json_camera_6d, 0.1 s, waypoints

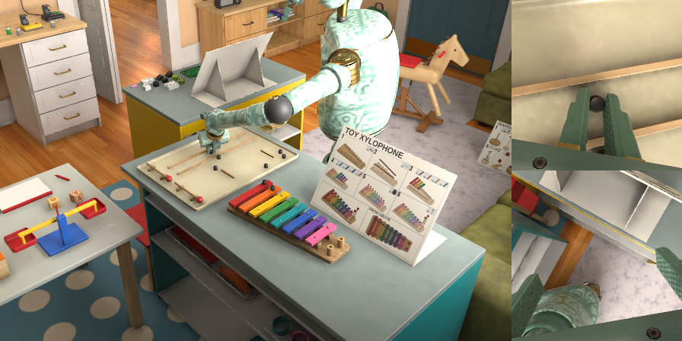R 132 -705 2430, -41 73 54, 10 -55 83, 110. L -178 -82 2135, -18 47 86, 93 -19 30, 15. Base. Camera 1127, 0 -84 -55
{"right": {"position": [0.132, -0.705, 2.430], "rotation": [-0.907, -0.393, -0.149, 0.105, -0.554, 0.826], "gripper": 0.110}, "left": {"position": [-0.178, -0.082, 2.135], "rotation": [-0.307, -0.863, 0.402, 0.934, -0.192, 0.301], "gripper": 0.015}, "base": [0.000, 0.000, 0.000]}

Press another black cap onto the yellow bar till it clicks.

{"right": {"position": [0.132, -0.706, 2.430], "rotation": [-0.906, -0.397, -0.149, 0.107, -0.554, 0.826], "gripper": 0.110}, "left": {"position": [-0.178, -0.082, 2.135], "rotation": [-0.308, -0.866, 0.395, 0.933, -0.194, 0.304], "gripper": 0.000}, "base": [0.000, 0.000, 0.000]}
